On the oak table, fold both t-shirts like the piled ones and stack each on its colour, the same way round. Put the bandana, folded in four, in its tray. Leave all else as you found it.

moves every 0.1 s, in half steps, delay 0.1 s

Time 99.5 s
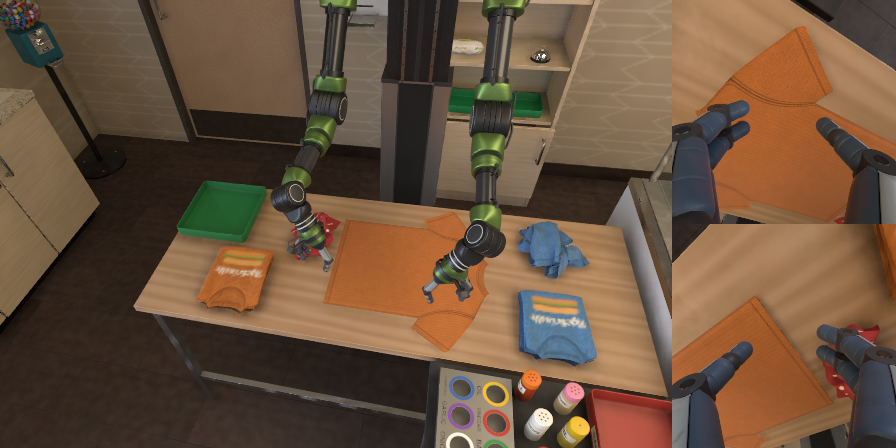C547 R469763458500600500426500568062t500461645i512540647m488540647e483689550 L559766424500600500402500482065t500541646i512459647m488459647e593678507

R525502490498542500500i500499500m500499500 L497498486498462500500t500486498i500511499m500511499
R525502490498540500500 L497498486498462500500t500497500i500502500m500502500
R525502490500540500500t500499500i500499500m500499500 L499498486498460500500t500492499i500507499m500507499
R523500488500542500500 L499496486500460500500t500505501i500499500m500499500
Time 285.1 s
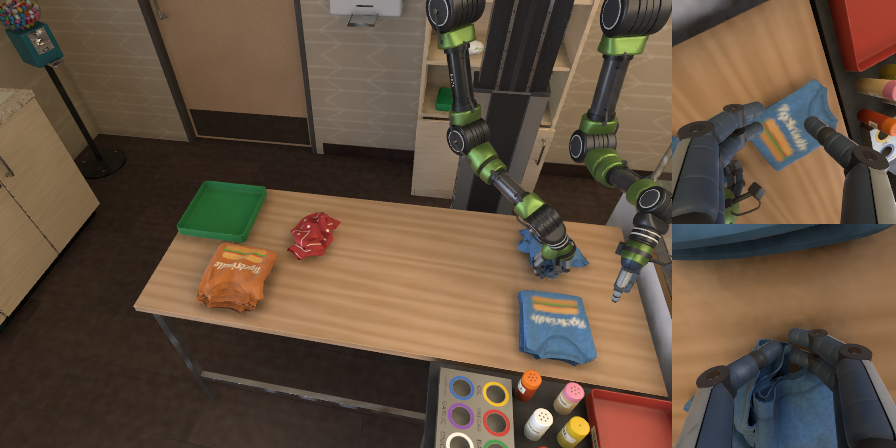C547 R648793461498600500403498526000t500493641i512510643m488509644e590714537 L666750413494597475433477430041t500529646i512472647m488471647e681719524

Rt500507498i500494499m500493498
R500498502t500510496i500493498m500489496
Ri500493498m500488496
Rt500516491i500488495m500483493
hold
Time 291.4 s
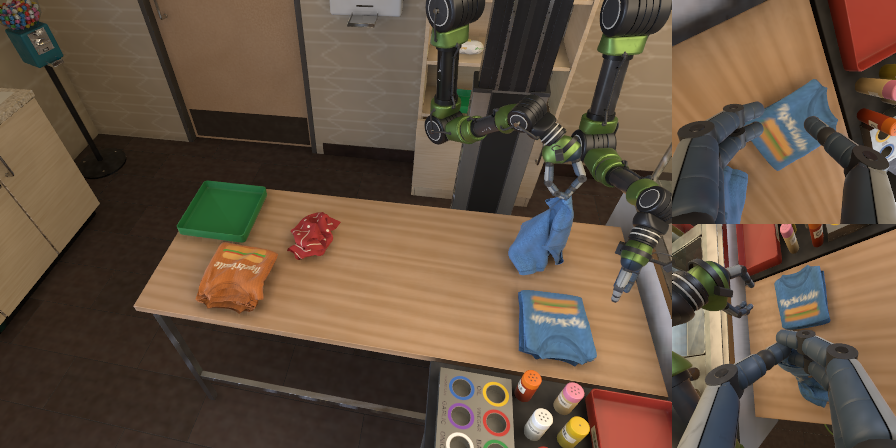C547 R637708462514579440409534524000t500498640i512501643m488508645e576720561 L666750413494597475433477430041t500529646i512472647m488471647e681719524

R488428501477502494500
R490428501477502494500m500478489
R490428499479502494500
R490430499479502494500
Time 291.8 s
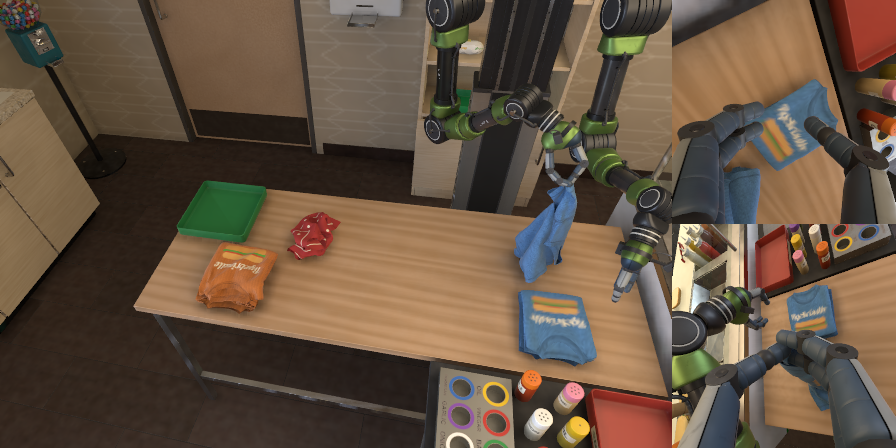C547 R635697462516571431411540520000t500498640i512501643m488508645e576720561 L666750413494597475433477430041t500529646i512472647m488471647e681719524

R490430499479502494500t500519488
R490432499479502494500
R490432497479502494500
R490434497479502494500
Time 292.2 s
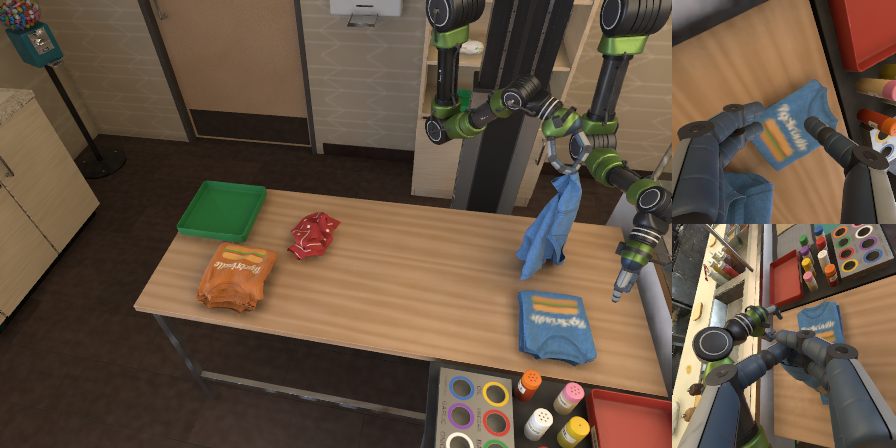C547 R634686461518562424412545516000t500498640i512501643m488508645e577720560 L666750413494597475433477430041t500529646i512472647m488471647e681719524

R490434497480502496500
R490438497482502496500i500486492
R492454499486500497500
hold
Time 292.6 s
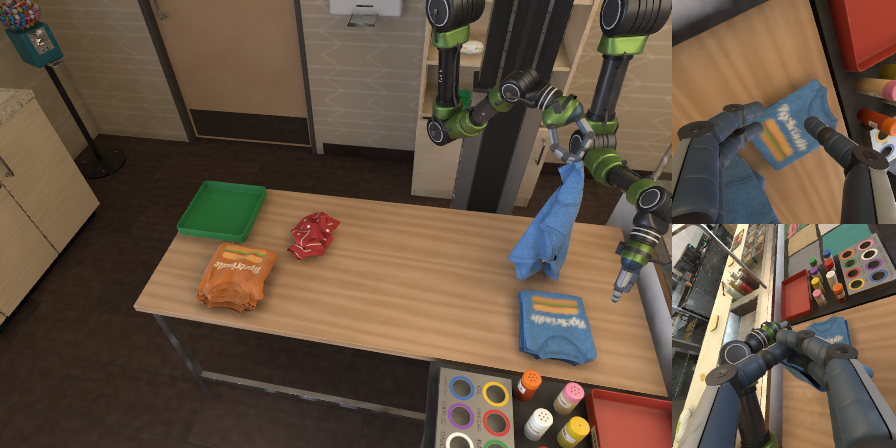C547 R632676460518553417414549512000t500498640i512501643m488508645e578719558 L666750413494597475433477430041t500529646i512472647m488471647e681719524

R498488502496500498500
R498494502
hold
hold
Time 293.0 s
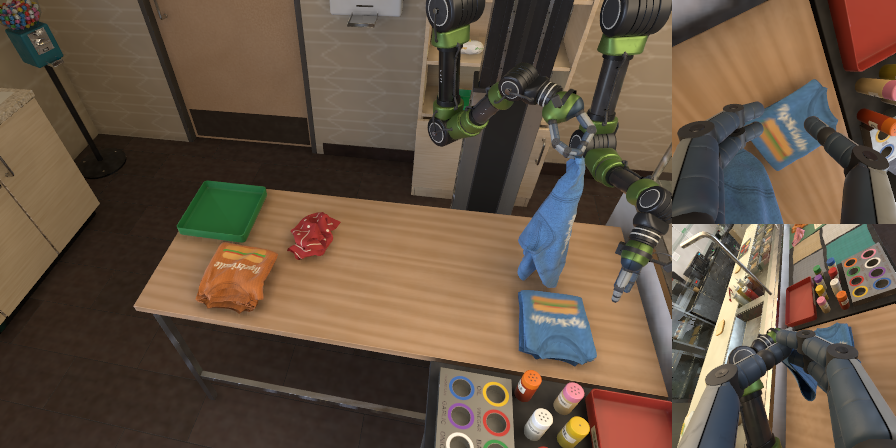C547 R632672460519550415414550511000t500498640i512501643m488508645e578719557 L666750413494597475433477430041t500529646i512472647m488471647e681719524

hold
hold
R500496502 L498494502
R500484504e500484498 L498482502e500484500
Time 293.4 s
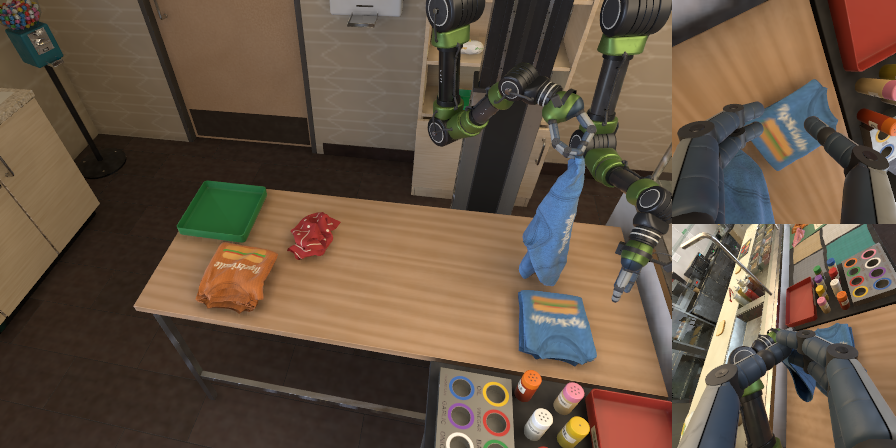C547 R632672460519550415414551511000t500498640i512501643m488508645e578719557 L666750413494597475433477430041t500529646i512472647m488471647e681719524

R498466504e500466498 L498464502e500466500
R498446504e502450496 L500446502e500450498
R498432504e507442487 L500432504e500444496
R498434504e505442490 L500434504e500444498
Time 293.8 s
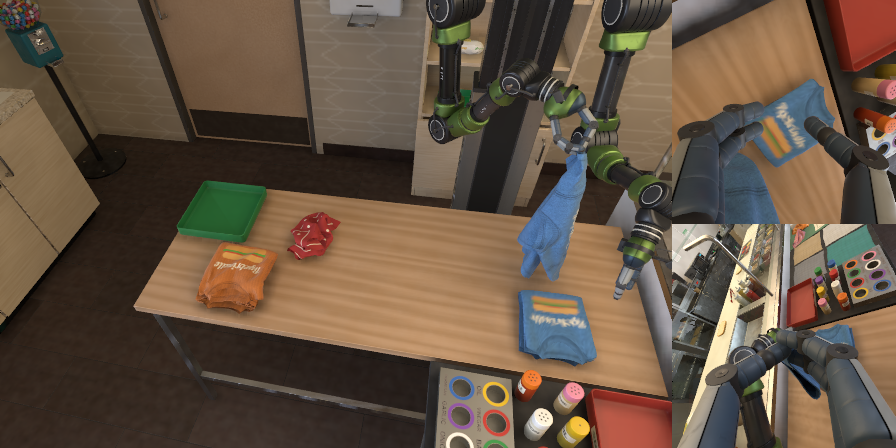C547 R632667460519550415414551511000t500498640i512501643m488508645e579713556 L666744413494597475433477430041t500529646i512472647m488471647e681713524

R500436502e505444492 L500436502e500444498
R498444502e502444498 L500444502e500444498
R498444502e500444498 L498444502e500444498
R498446504e500444500 L498444502e500444500
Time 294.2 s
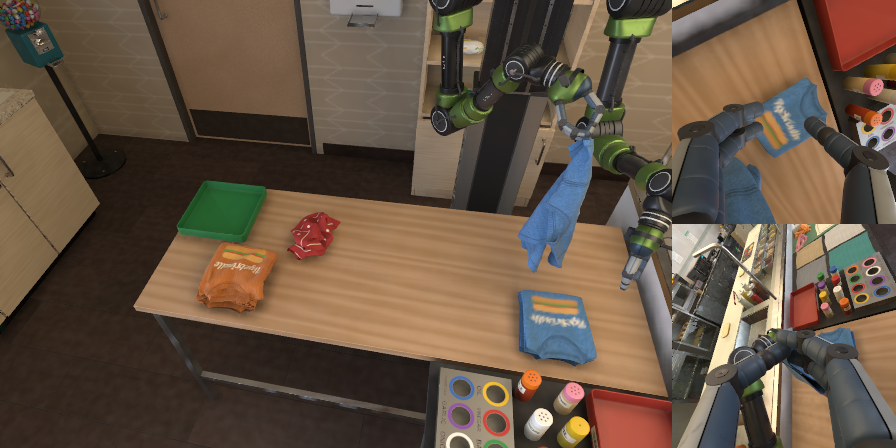C547 R632658460519550415414551510000t500498640i512501643m488508645e579707555 L666735413494597475433477430041t500529646i512472647m488471647e681706523

R498450504e496444504 L498450502e500444500
R500462504e493452511 L498462502e500450502
hold
hold
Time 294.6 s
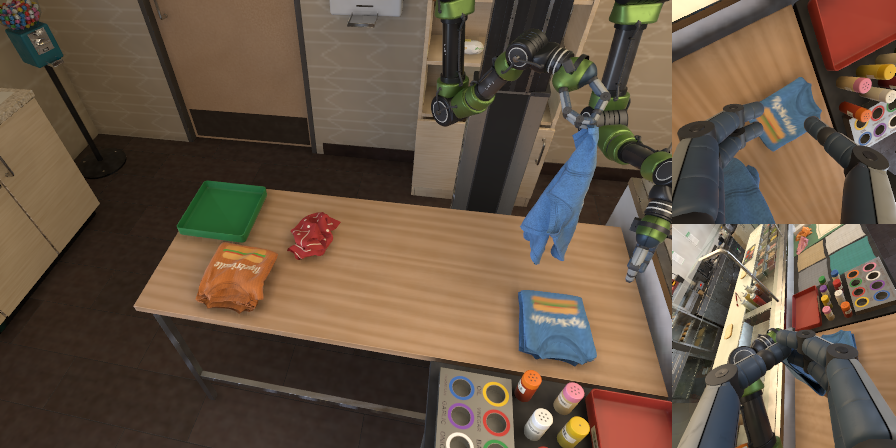C547 R632650460519550415414550511000t500498640i512501643m488508645e579698556 L666728413494597475433477430041t500529646i512472647m488471647e681697524

R498496502
R498498502 L500496502
hold
hold
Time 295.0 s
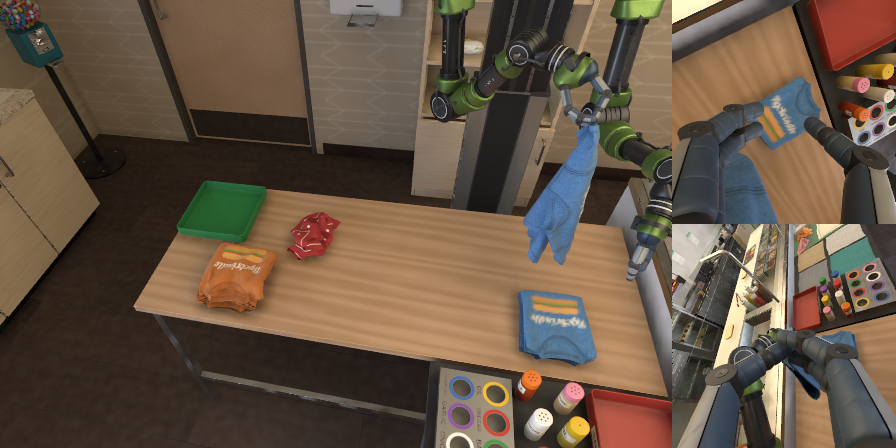C547 R632649460519550415414551511000t500498640i512501643m488508645e578696557 L666727413494597475433477430041t500529646i512472647m488471647e681696524

hold
hold
hold
hold
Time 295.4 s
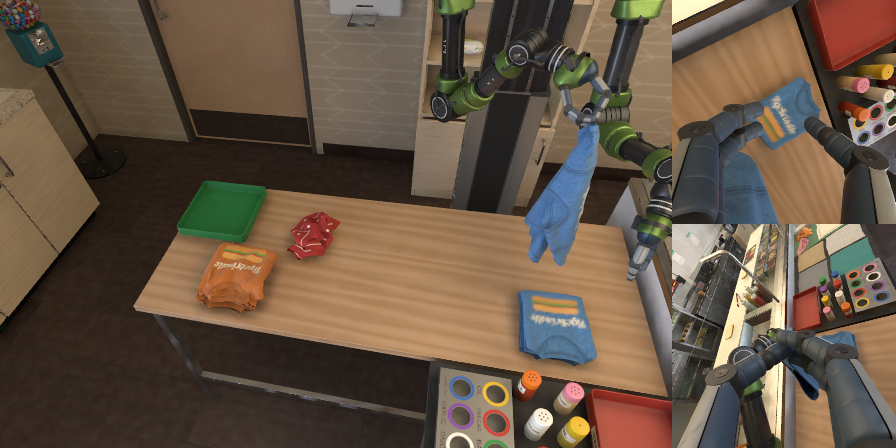C547 R632649460519550415414551511000t500498640i512501643m488508645e578696557 L666727413494597475433477430041t500529646i512472647m488471647e681696524

hold
hold
hold
hold
